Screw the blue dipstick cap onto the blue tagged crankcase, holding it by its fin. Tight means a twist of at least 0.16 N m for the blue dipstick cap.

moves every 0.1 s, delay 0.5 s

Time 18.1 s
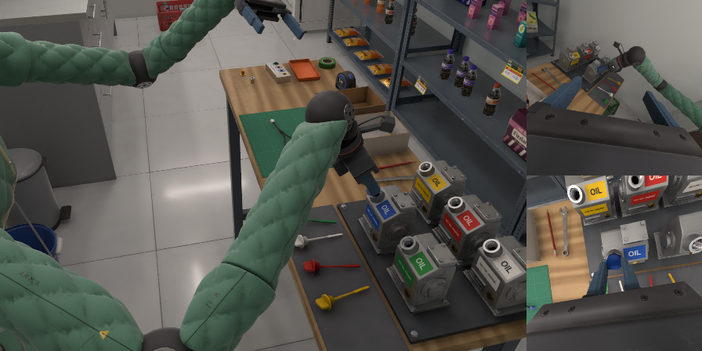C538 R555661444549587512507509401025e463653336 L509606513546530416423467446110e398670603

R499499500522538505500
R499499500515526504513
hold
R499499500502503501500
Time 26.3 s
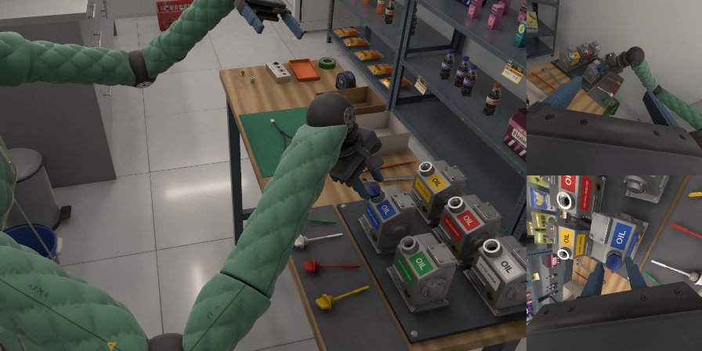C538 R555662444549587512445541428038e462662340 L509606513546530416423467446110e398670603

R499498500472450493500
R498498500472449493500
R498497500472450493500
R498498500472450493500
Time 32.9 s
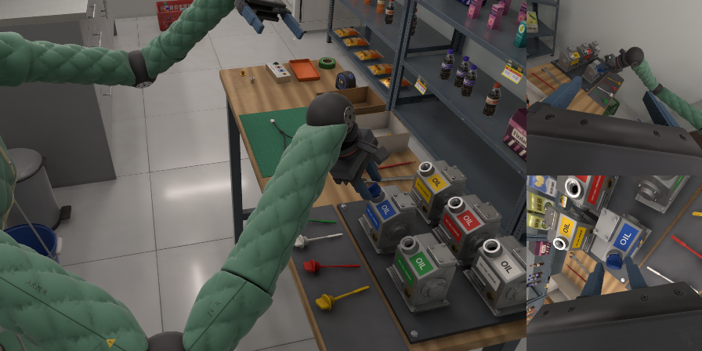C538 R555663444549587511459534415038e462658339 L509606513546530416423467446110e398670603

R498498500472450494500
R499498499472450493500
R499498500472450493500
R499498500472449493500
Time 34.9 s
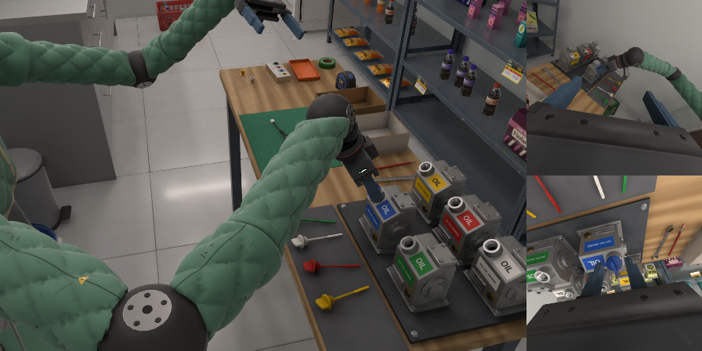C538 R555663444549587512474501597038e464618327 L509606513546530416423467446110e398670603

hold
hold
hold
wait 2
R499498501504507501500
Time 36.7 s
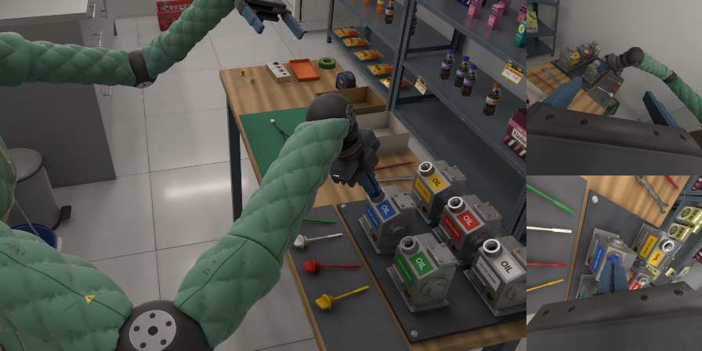C538 R555663444549586512569454556004e464629328 L509606513546530416423467446110e398670603

R498500500529551508500
R498500500529550508500
R498500500529551508500
R498500500528549507500
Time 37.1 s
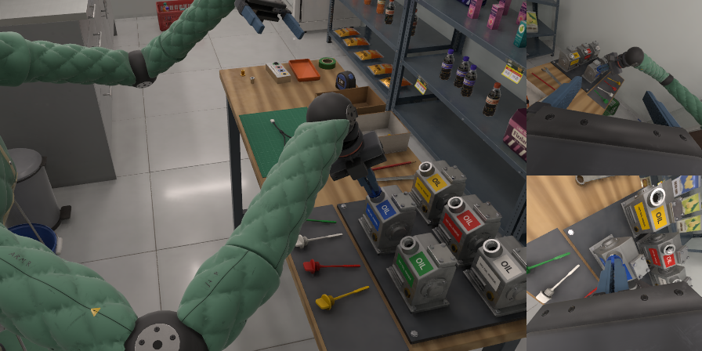C538 R555663444549586511586454476004e464637330 L509606513546530416423467446110e398670603

R498500500529550508500
R498500500529551508500
R498500500529551507500
R498500501529549507500
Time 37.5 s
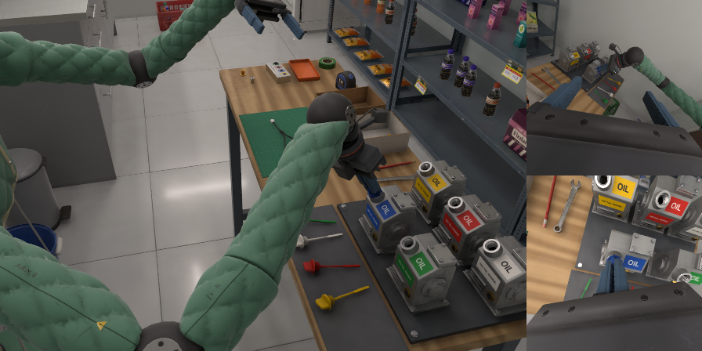C538 R555663444549586511546486412004e463646333 L509606513546530416423467446110e398670603

R498500501529549507500
R498500501527546507500
R498500501523539506500
R498500501516527504534
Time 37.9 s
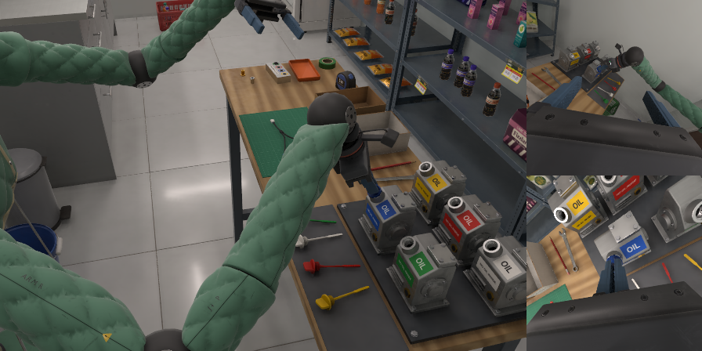C538 R556663444549586511475526407004e462657338 L509606513546530416423467446110e398670603

R498500501508513502500
hold
hold
hold
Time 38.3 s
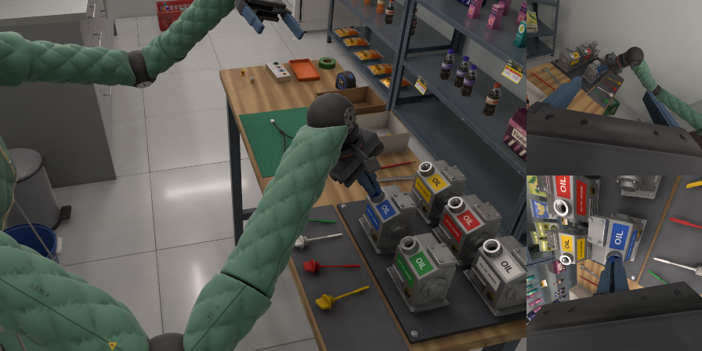C538 R555663444549587511427547450004e461665343 L509606513546530416423467446110e398670603

hold
R499498500496492499500
R499498500489480497500
R499497499482467495500
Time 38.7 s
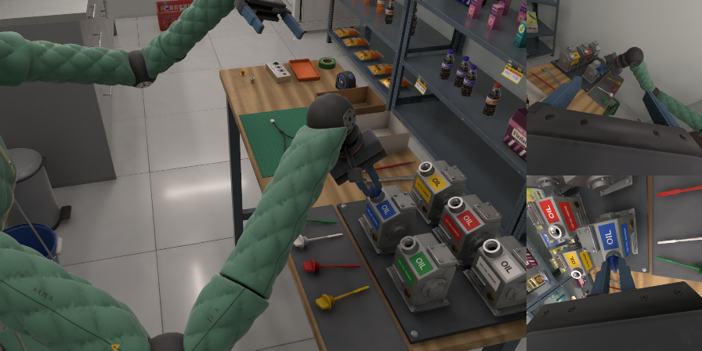C538 R555663444549587511416550477037e460669346 L509606513546530416423467446110e398670603

R499498499476456494500
R499498499473451494500
R499498500472450493500
R499498499472450493500
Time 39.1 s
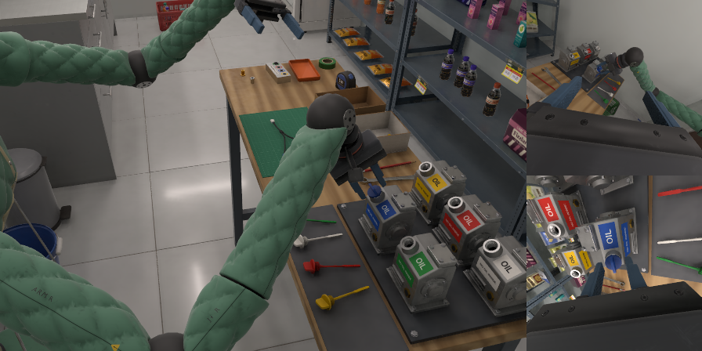C538 R555663444548587512419550469038e461667344 L509606513546530416423467446110e398670603

R499498500472449493500
R499498500472449493500
R498498500472450493500
R499498499472450493500
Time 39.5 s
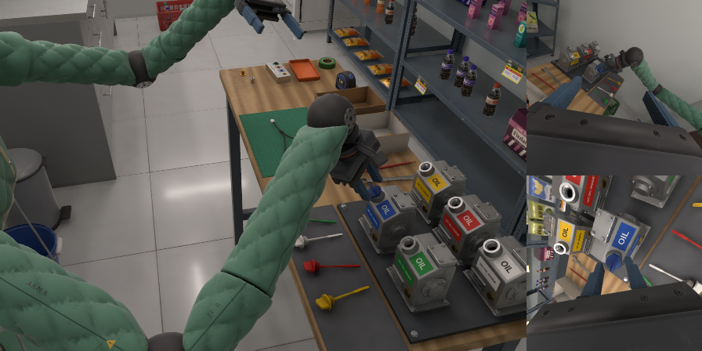C538 R555663444548587511460534415038e462657338 L509606513546530416423467446110e398670603

R499498500472449493500
R499498500472449494500
R498498500472450494500
R499498500472449493500
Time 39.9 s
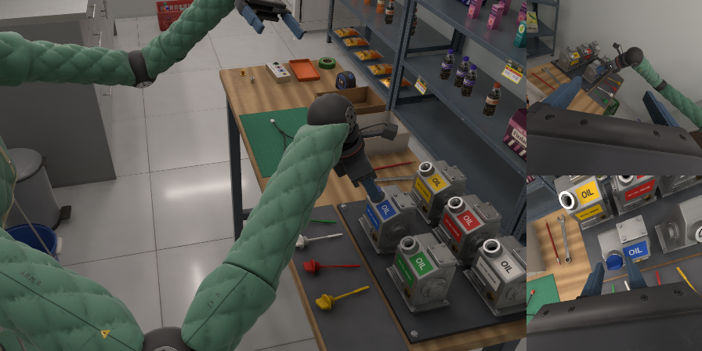C538 R555663444549587511531495405038e463646333 L509606513546530416423467446110e398670603

R499498500473450493500
R499498500473451493500
R498498500472450493500
R498498500472449493500
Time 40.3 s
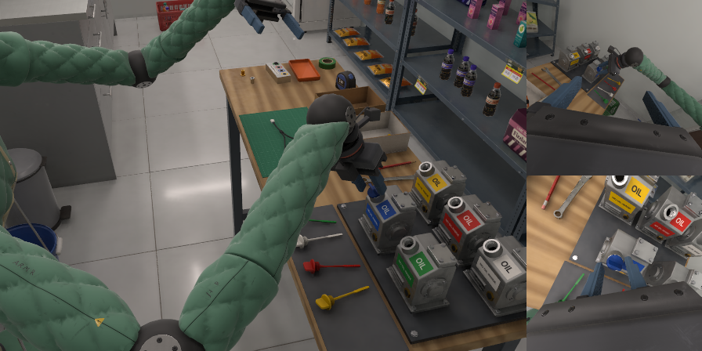C538 R555663444548587511581460457038e464637330 L509606513546530416423467446110e398670603

R499498500472449493500
R499498500472450493500
R499498500471449493500e504482505
R499498500474454494500
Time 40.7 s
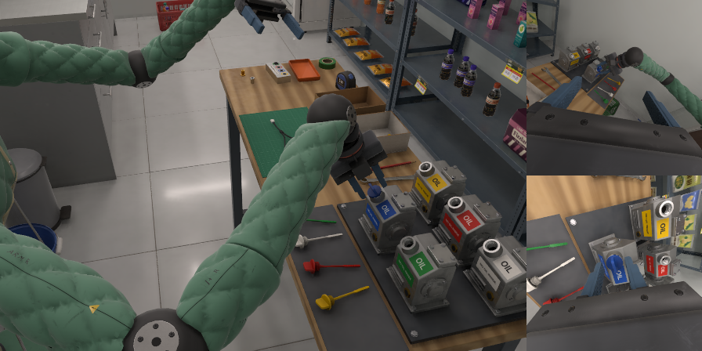C538 R555663444549586512579450537038e464629329 L509606513546530416423467446110e398670603

R498498500478460495500
R498498500485472496500
R499498500492486498500
hold
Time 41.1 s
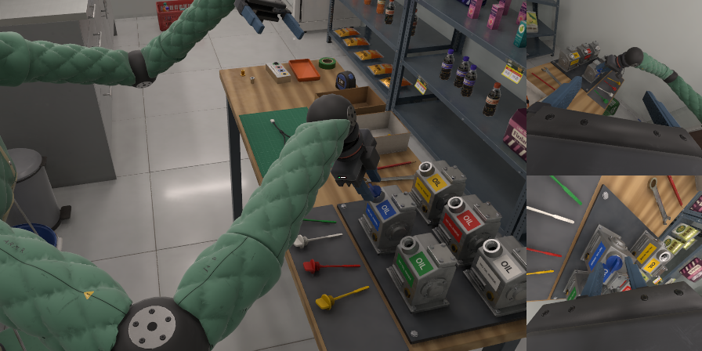C538 R555663444549586512533469589038e464624328 L509606513546530416423467446110e398670603

hold
hold
hold
R498498500
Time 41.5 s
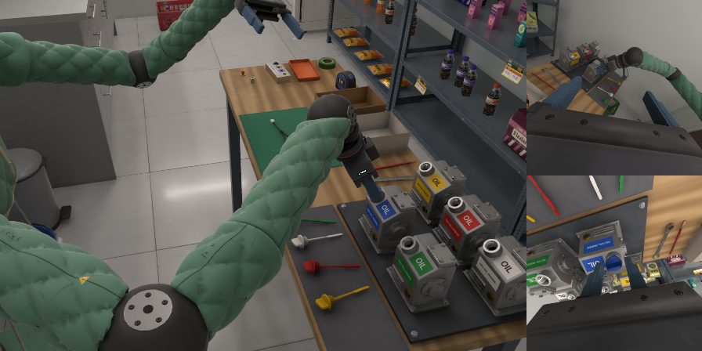C538 R555663444549587512475501597038e464618327 L509606513546530416423467446110e398670603

R498498499500500499462
hold
hold
hold
R499498500501502501500
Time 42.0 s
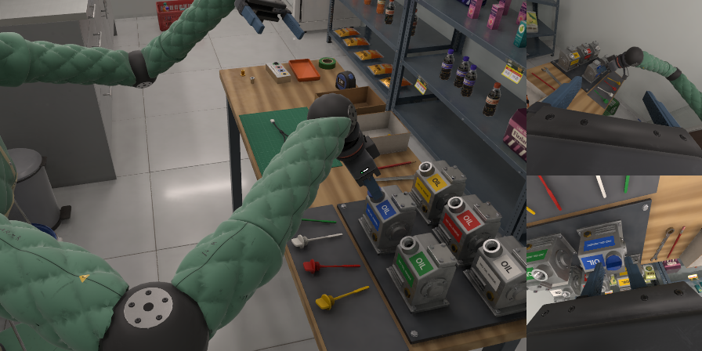C538 R555663444548587512474501597038e465617327 L509606513546530416423467446110e398670603

R499498500507512502500
R499498500513524503500
R499498500519535505500
R499498500523541506500
R499498500525544506500
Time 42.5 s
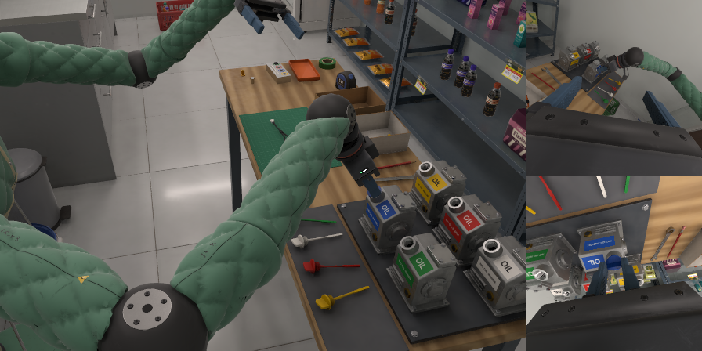C538 R555663444549586512474501597025e464618327 L509606513546530416423467446110e398670603

R499498500525545506500
R499498500524544506500
R499498499525545506500
R499498499525544506500e502516508
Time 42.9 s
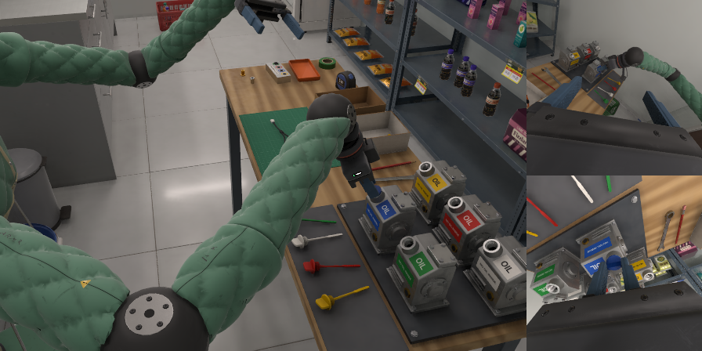C538 R555663444548587512511481597025e464622327 L509606513546530416423467446110e398670603

R498498499525545506500
R498498499525544506500
R498498499525544506500
R498498499525544507500
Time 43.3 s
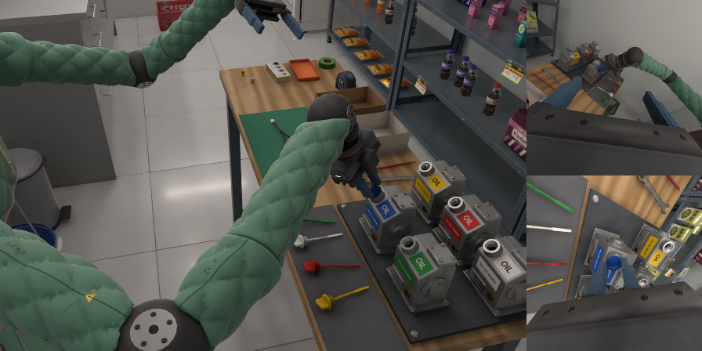C538 R555663444549587512566455560025e464629328 L509606513546530416423467446110e398670603

R498499499524543507500
R498499499521537506500
R498499499517530505513
R498499499510518503500
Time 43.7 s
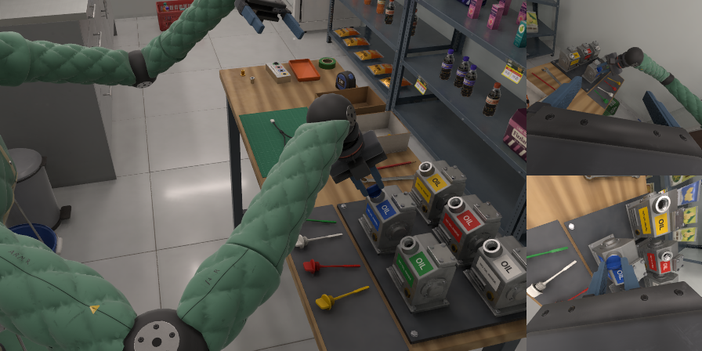C538 R555663444549586512587452490025e464635329 L509606513546530416423467446110e398670603

hold
hold
R499499500499498500500
R499499501493488499500
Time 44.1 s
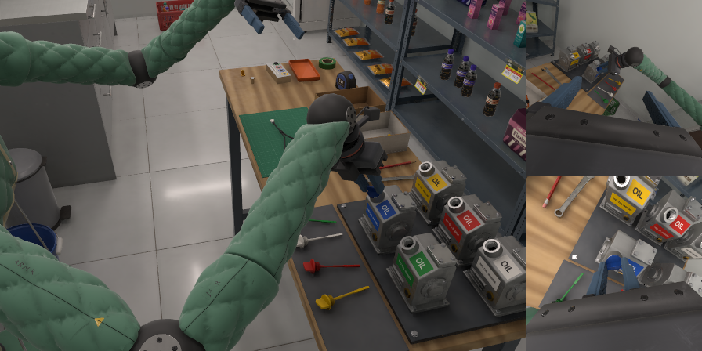C538 R556663444549586512567471432025e463642331 L509606513546530416423467446110e398670603

R499498500487477497500
R499498500481466495500
R498497500478460494500
R498498500476457494500
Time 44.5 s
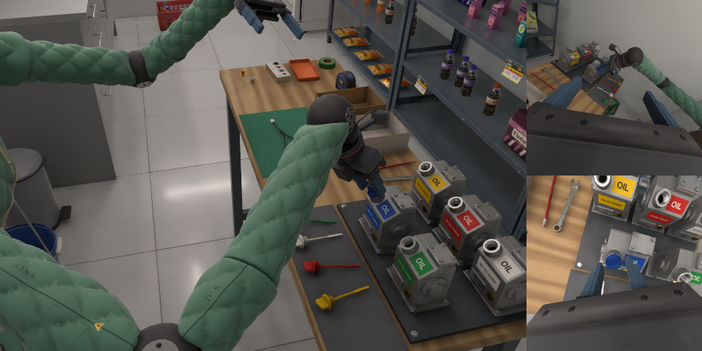C538 R555663443549586512560476424038e463643331 L509606512545530416423467446110e398670603

R499498500475456494500
R499499500475456494500
R499498500476458494500
R499497500479462495500
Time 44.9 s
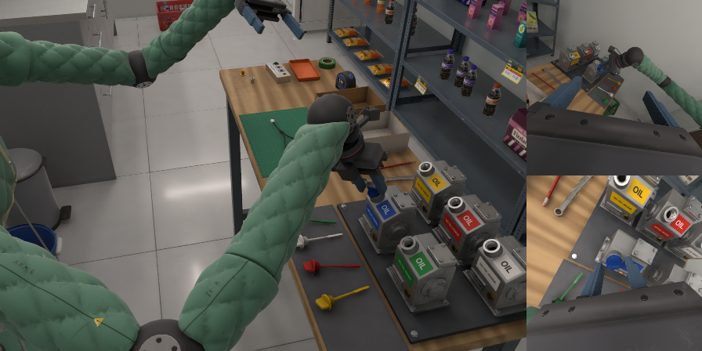C538 R555663444549587512581460457038e464637330 L509606513546530416423467446110e398670603

R498498500483469496500
R499498500490482498500
R499499500496493499500
hold
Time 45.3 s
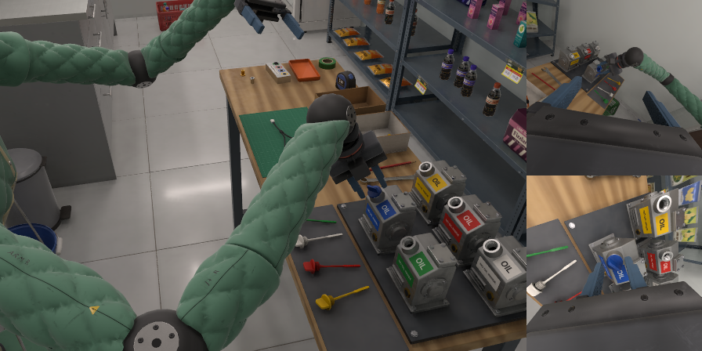C538 R555663444549586511582450526038e464630329 L509606513546530416423467446110e398670603

R499498500500500500462
hold
hold
hold
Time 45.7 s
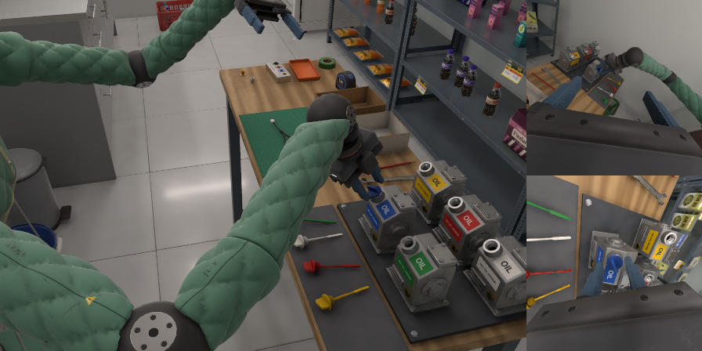C538 R555663444549587511564456563038e464627328 L509606513546530416423467446110e398670603

hold
hold
R498499500501502500500
R498499500506510501500
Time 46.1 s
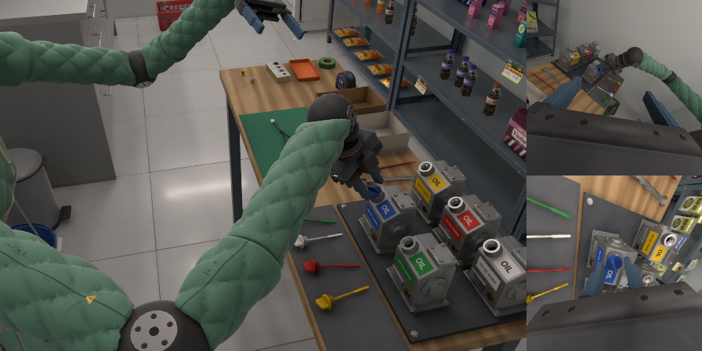C538 R555663444549587511563456564012e464627328 L509606513546530416423467446110e398670603

R498499500512521503500
R498499500518532505500e503513509
R498499500523540506500
R498499500525544506500
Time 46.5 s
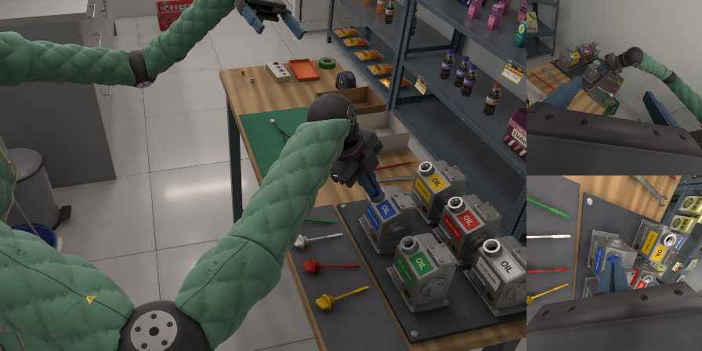C538 R555663444549586511564456563004e464627328 L509606513546530416423467446110e398670603

R498499500526545507500
R498499500526545507500
R498499500525544507500
R498499500525545507500
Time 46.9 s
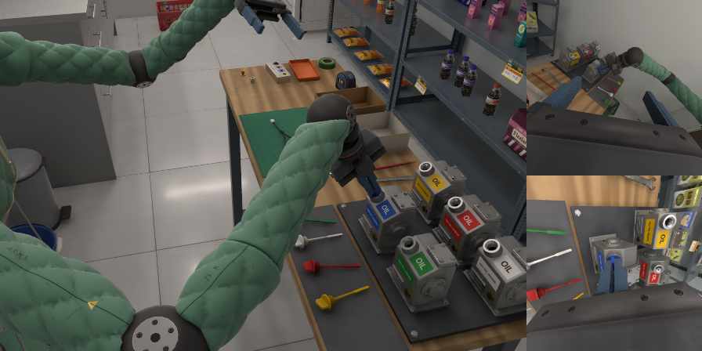C538 R555663444549586512584450521004e464631329 L509606513546530416423467446110e398670603

R498499500526545506500
R498499500526544506500
R498499499525544507500e501519512
R498499500526545507500
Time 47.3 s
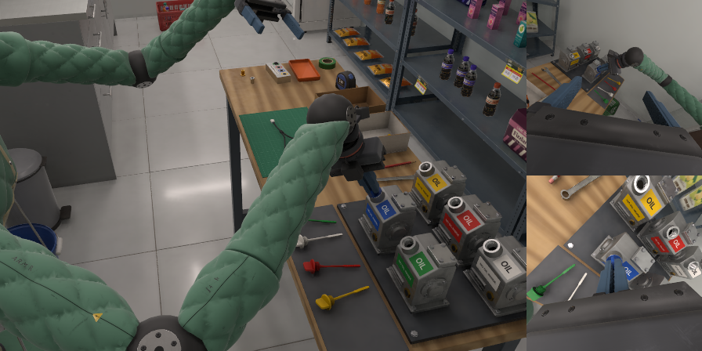C538 R556663444549586512582459459004e464637330 L509606513546530416423467446110e398670603

R498499500525543506500
R498499500522538506500
R498499500519533505500
R498499500515526504500
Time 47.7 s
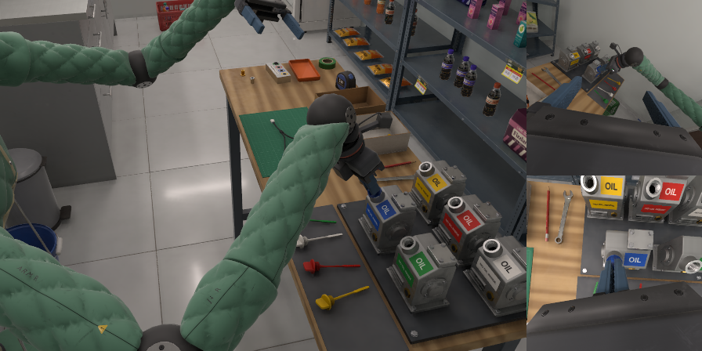C538 R556663444549586511532494405004e463647333 L509606513546530416423467446110e398670603

R498499500513522504500
R498499499511518503500
R498499499510516503500
R498499500508513502500
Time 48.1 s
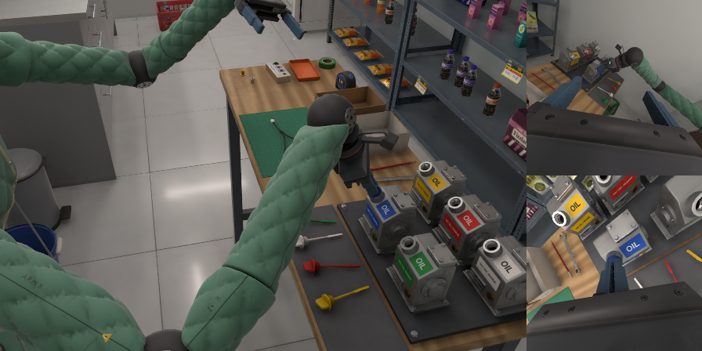C538 R556663444549586511477525406004e462654336 L509606513546530416423467446110e398670603

R498499500506510502500
R498499500504506502500
hold
hold
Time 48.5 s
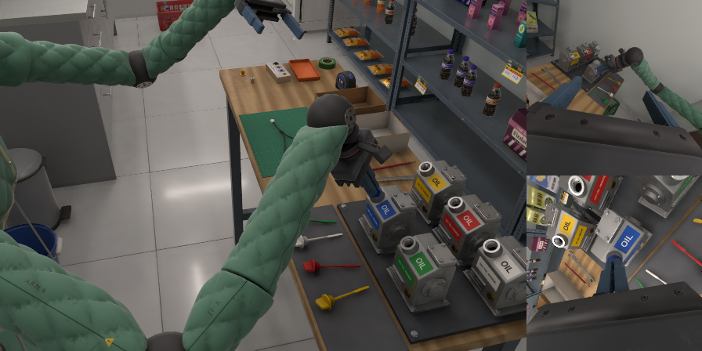C538 R556663444549586511452538421004e462658338 L509606513546530416423467446110e398670603

R498499500501500500514
hold
hold
hold
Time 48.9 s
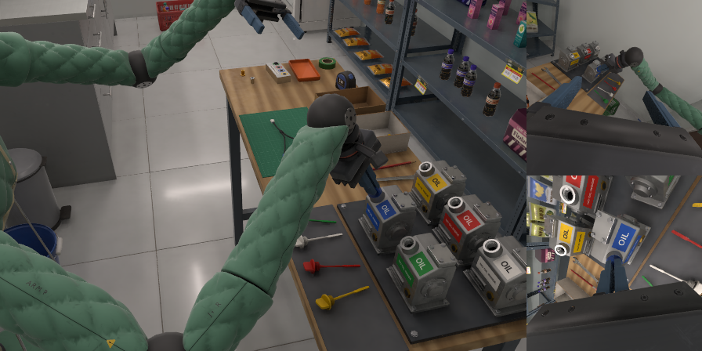C538 R556663444549586511444541428004e462660339 L509606513545530416423467446110e398670603

R499498500500500501540
R497494499500500500540
R494489498500500500521
R489482497
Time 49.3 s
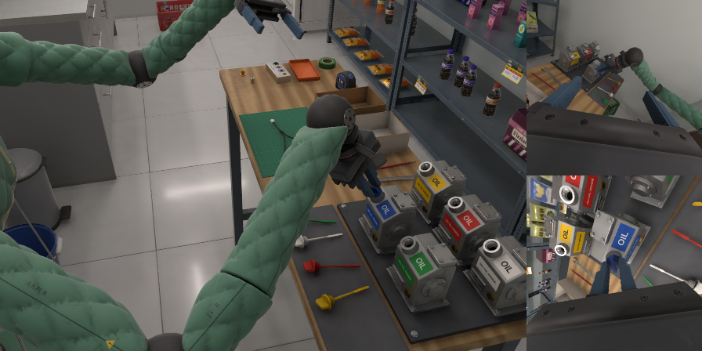C538 R555663444549586512444541428018e462660339 L509606513546530416423467446110e398670603

R485474497
R481465495
R479460494
R480463495
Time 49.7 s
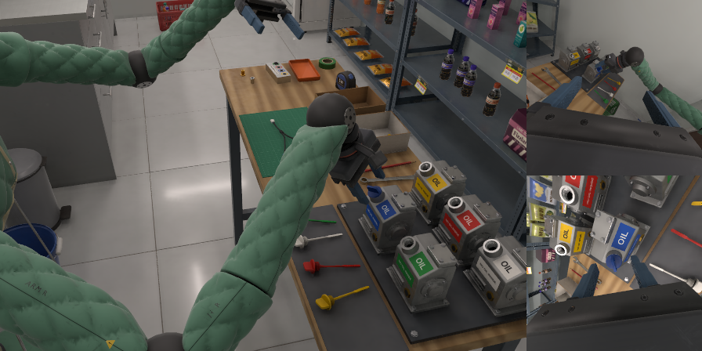C538 R555662444549586512444541428058e462660339 L509606513546530416423467446110e398670603

R482468496
R487477497
R492485498
R496494499
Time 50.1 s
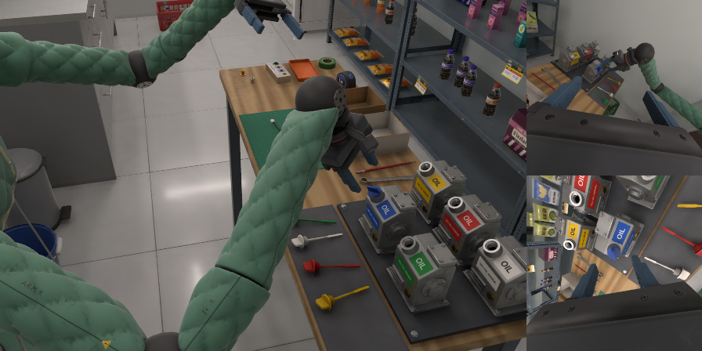C538 R549651442549586512444541428060e462657337 L509606513546530416423467446110e398670603

hold
hold
hold
hold
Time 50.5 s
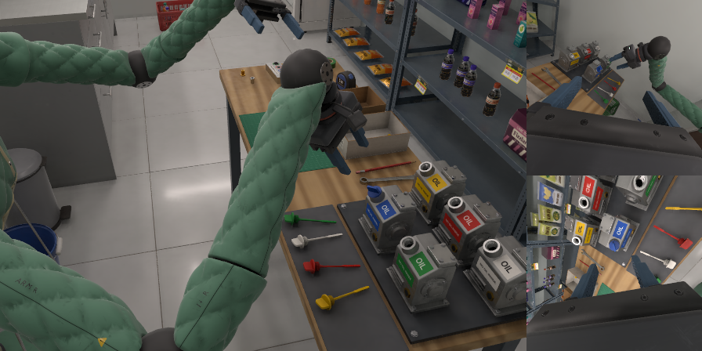C538 R542640440549586512444541428060e463651336 L509606513546530416423467446110e398670603

hold
hold
hold
hold
